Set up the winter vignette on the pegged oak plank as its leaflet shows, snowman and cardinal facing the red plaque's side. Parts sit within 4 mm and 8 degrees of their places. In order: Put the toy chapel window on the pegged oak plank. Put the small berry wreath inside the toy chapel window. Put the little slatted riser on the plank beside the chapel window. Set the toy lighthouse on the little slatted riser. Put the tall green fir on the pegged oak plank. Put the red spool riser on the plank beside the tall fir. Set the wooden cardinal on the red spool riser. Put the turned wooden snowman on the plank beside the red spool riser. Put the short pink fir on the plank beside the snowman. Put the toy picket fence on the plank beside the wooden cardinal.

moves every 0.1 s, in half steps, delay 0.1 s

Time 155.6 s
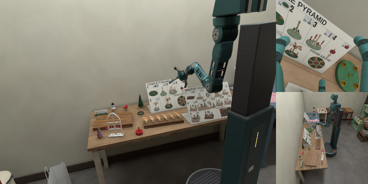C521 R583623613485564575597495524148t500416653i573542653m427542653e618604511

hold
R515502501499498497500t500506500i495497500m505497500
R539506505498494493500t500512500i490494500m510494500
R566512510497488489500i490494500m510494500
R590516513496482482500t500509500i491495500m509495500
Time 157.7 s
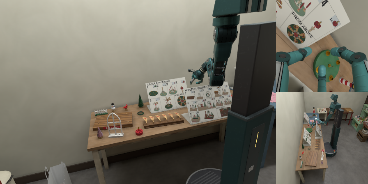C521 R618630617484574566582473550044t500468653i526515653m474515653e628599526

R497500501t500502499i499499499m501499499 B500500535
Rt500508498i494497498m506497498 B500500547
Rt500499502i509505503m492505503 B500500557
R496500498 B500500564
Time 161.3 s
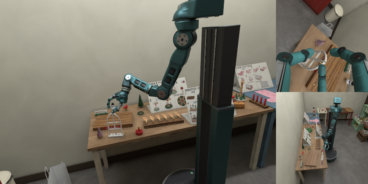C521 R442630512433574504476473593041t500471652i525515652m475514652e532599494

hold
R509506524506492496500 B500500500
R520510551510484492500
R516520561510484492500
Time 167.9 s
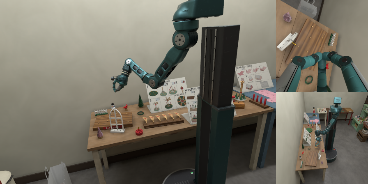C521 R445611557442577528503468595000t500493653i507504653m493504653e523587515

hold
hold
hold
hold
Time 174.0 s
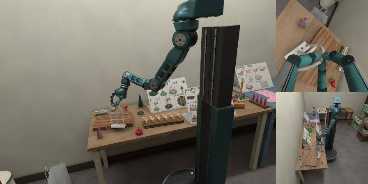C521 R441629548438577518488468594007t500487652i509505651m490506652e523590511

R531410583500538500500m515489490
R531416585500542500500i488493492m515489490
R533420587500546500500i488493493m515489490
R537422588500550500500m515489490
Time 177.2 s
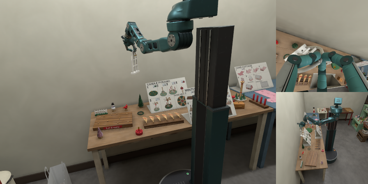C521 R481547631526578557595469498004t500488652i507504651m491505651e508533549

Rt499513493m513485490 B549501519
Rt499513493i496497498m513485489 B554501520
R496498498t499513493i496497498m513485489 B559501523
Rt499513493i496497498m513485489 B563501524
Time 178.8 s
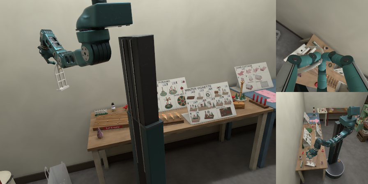C521 R335547558508577563591469527004t500488652i507504651m490506652e386533489

Rt499513493m513485489 B549501520
Rt499513493m513485489 B544501518
R507498503t499513493m513485489 B538501514
Rt499513493i497498499m513485489 B530501511
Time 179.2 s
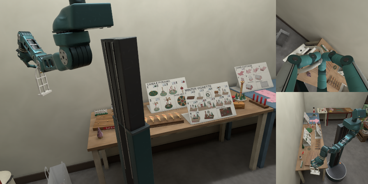C521 R312547541505577563589468532004t500488651i507504651m491505651e367533474

Rt499513493m513485489 B523501508
Rt499513493m513485489 B516500505
Rt499513493m513485489 B509500503
Rt499513493m513485489 B503500500
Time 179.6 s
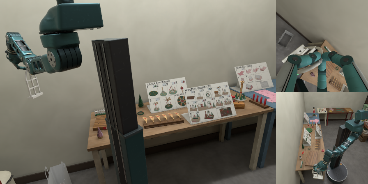C521 R304547534504577563589468533004t500488651i507504651m491505651e360533469

Rt499513493m513485489 B503500495
Rt499513493m513485489 B507500488
Rt499513493m513485489 B512500480
R495500497t499513493m513485489 B516500472
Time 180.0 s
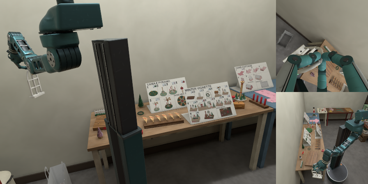C521 R306546538505578563590469530004t500488651i507504651m491505651e359533470

Rt499513493m513485489 B519500464
Rt499513493m513485489 B523499457
Rt499513493m513485489 B527499450
Rt499513493m513485489 B530499444
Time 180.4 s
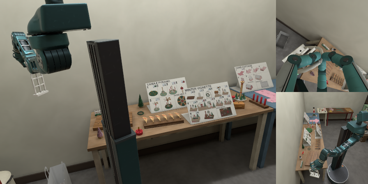C521 R310547546512577562593469521004t500488651i507504651m491505651e357533473

R500500500t499513493m513485489 B533498439
Rt499513493m513485489 B536498432
R498500500t499513493m513485489 B539498429
Rt499513493m513485489 B541497425
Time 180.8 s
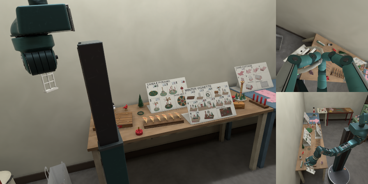C521 R324546563524577558595469502004t500488651i507504651m491505651e354533482

R500500502t499513493m513485489 B543497420
R502500502t499513493m513485489 B544496418
Rt499513493m513485489 B546496417
Rt499513493m513485489 B547496415
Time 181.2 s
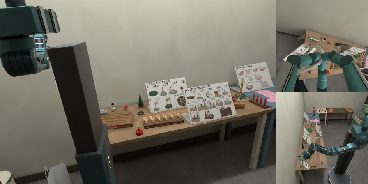C521 R343546578538577551593469479004t500488651i507504651m491505651e354533493

Rt499513493m513485489 B548496415
Rt499513493m513485489 B548496414
Rt499513493m513485489 B548496414
Rt499513493m513485489 B547496415
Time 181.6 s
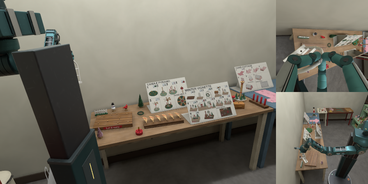C521 R367546589549577540584469456004t500488651i507504651m491505651e355533504

Rt499513493m513485489 B547496416
Rt499513493m513485489 B546496419
Rt499513493m513485489 B545496422
Rt499513493m513485489 B543496426
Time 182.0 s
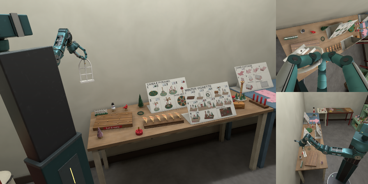C521 R392547594557578526571469437004t500488651i507504651m491505651e359533514

Rt499513493m513485489 B541496429
Rt499513493m513485489 B538497433
Rt499513493m513485489 B535497439
R501500499t499513493m513485489 B533497444
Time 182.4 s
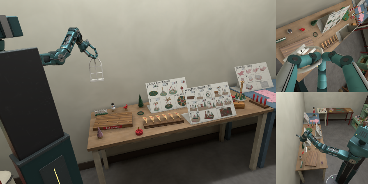C521 R413547593562577514557469424004t500488651i507504651m491505651e365533521

Rt499513493m513485489 B530497449
R498500499t499513493m513485489 B526498455
Rt499513493m513485489 B522498462
R498498499t499513493m513485489 B519498468
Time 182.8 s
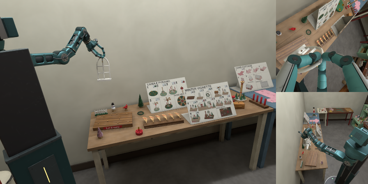C521 R426547590563577505545469416004t500488651i507504651m491505651e369533525

Rt499513493m513485489 B515498474
Rt499513493m513485489 B511499482
Rt499513493m513485489 B507499488
R498498499t499513493m513485489 B503499493
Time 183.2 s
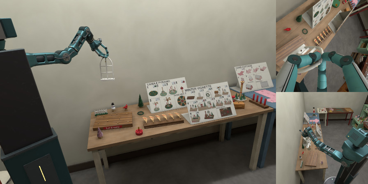C521 R432547588563578501540469414004t500488651i507504651m491505651e371533528

Rt499513493m513485489
Rt499513493m513485489
Rt499513493m513485489
Rt499513493m513485489
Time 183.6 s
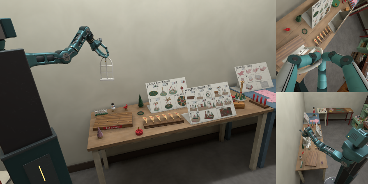C521 R432546588563577501540469414004t500488651i507504651m491505651e371533528

Rt499513493m513485489
Rt499513493m513485489
Rt499513493m513485489
Rt499513493m513485489
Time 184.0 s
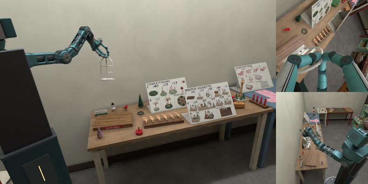C521 R433547588563577501539469414004t500488651i507504651m491505651e371533527

Rt499513493m513485489
Rt499513493m513485489 B500500500
R500502500t499513493m513485489
R500510500t499513493m513485489e500510500
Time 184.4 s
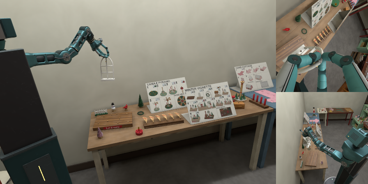C521 R433547587563577501539469414004t500488651i507504651m491505651e371533527

R498518499t499513493m513485489e500520500
R498526499t499513493m513485489e500528500
R500532500t499513493m513485489e500532500
R500540500t499513493m513485489e500540500
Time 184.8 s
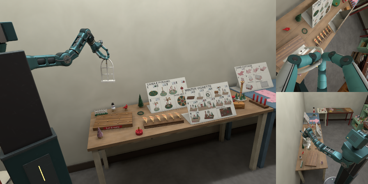C521 R433552587563577501539469414004t500488651i507504651m491505651e371539527

R500548500t499513493m513485489e500546500
R498552499t499513493m513485489e498552499
R498544499t499513493m513485489e500546500
R500542500t499513493m513485489e500542500
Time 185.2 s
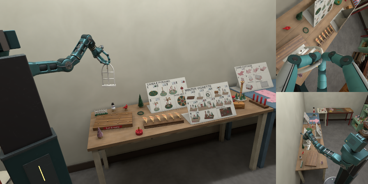C521 R433563587563577501539469414004t500488651i507504651m491505651e371549527

R500540500t499513493m513485489e500542500
R498544499t499513493m513485489e500544500
R498542499t499513493m513485489e500542500
R500538500t499513493m513485489e500538500
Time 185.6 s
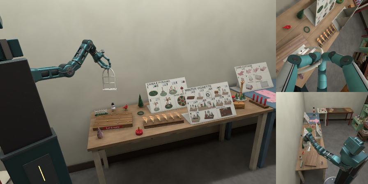C521 R433572588563578501539469414004t500488651i507504651m491505651e371559527

R500540500t499513493m513485489e500540500
R500540500t499513493m513485489e500540500
R498538499t499513493m513485489e500540500
R498536499t499513493m513485489e500540500
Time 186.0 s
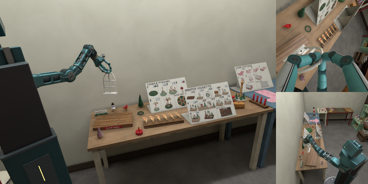C521 R433581588563577501539469414004t500488651i507504651m491505651e371567527

R498542499t499513493m513485489e500542500
R500538500t499513493m513485489e500538500
R500540500t499513493m513485489e500540500
R501540498t499513493m513485489e500540500
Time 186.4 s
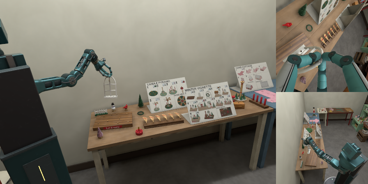C521 R433589588563577501539469414004t500488651i507504651m491505651e371576527

R501538498t499513493m513485489e500540500
R500540500t499513493m513485489e500542500
R498542499t499513493m513485489e500544500
R498542499t499513493m513485489e500542500
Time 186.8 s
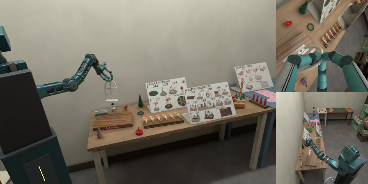C521 R433598587563577501539469414004t500488651i507504651m491505651e371585527

R500538500t499513493m513485489e500538500
R500540500t499513493m513485489e500540500
R498540499t499513493m513485489e500542500
R498540499t499513493m513485489e500540500
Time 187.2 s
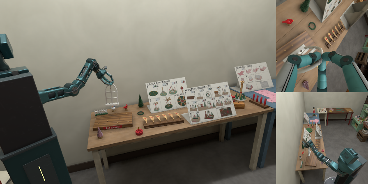C521 R433607587563577501539469414004t500488651i507504651m491505651e371594527

R500536500t499513493m513485489e500536500
R500536500t499513493m513485489e500538500
R500540500t499513493m513485489e500542500
R500540500t499513493m513485489e500542500
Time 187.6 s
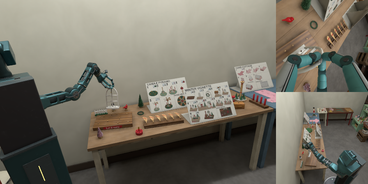C521 R433616587563577501539469414004t500488651i507504651m491505651e371602527

R500534500t499513493m513485489e502538501
R498526499t499513493m513485489e499530502
R498518499t499513493m513485489
Rt499513493m513485489e500510500
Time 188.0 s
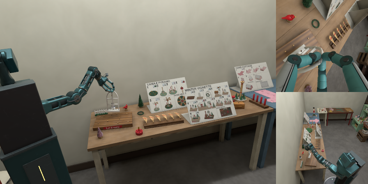C521 R433622588563577501539469414004t500488651i507504651m491505651e371608528

R500504500t499513493m513485489
Rt499513493m513485489
Rt499513493m513485489
Rt499513493m513485489
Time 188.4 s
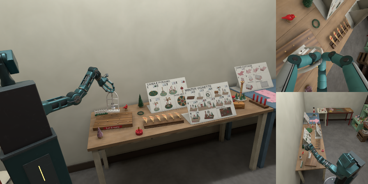C521 R433622588563577501539469414004t500488651i507504651m491505651e371609528

Rt499513493m513485489
Rt499513493m513485489 E492497
Rt499513493m513485489 E470487
Rt499513493m513485489 E437474
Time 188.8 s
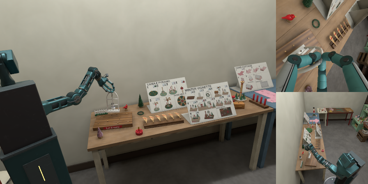C521 R433622588563577501539469414004t500488651i507504651m491505651e371609528

Rt499513493m513485489 E403460
Rt499513493m513485489 E377449
Rt499513493m513485489 E366444
Rt499513493m513485489 E370446
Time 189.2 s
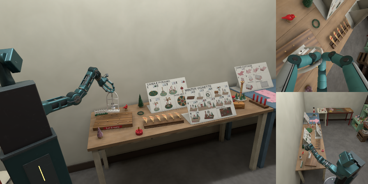C521 R433622588563577501539469414004t500488651i507504651m491505651e371609528

Rt499513493m513485489 E390455
Rt499513493m513485489 E424469
Rt499513493m513485489
Rt499513493m513485489
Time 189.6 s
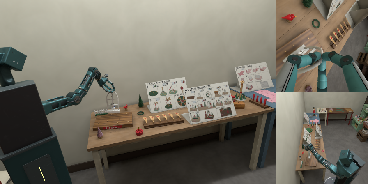C521 R433622588563577501539469414004t500488651i507504651m491505651e371609528

Rt499513493m513485489
Rt499513493m513485489
Rt499513493i498498498m513485489
Rt499513493i498498498m513485489
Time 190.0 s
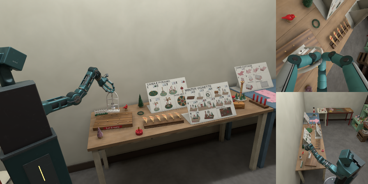C521 R433622588563577501539469414004t500488651i507504651m491505651e371609528

Rt499513493i498498498m513485489
R499506503500500496500t499513493i497498499m513485489
R499520507502500488500t499513493m513485489
R499534507503500486500t499513493m513485489
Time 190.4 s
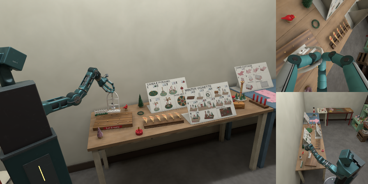C521 R433624588566575501538468413004t500488651i507504651m491505651e370612528

R500542504t499513493m513485489
R501534502t499513493m513485489
R500516500t499513493m513485489
Rt499513493m513485489
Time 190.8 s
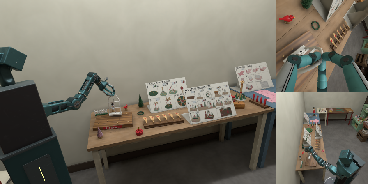C521 R433631589569573502537467413004t500488651i507504651m491505651e368619527

Rt499513493m513485489
Rt499513493m513485489
R494500511t499513493m513485489
R484500530t499513493m513485489
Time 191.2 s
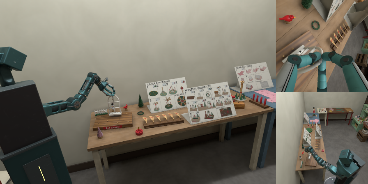C521 R433631590569573502537467413004t500488651i507504651m491505651e368619527

R476500538t499513493m513485489
R480502532t499513493m513485489
R487502520t499513493m513485489
Rt499513493m513485489
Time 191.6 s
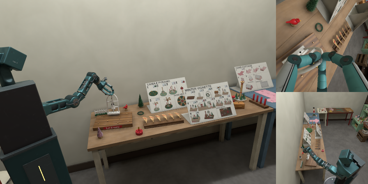C521 R429631596569573502537467413004t500488651i507504651m491505651e365615530

Rt499513493m513485489
Rt499513493m513485489
Rt499513493m513485489
R501502502500498500500t499513493m513485489
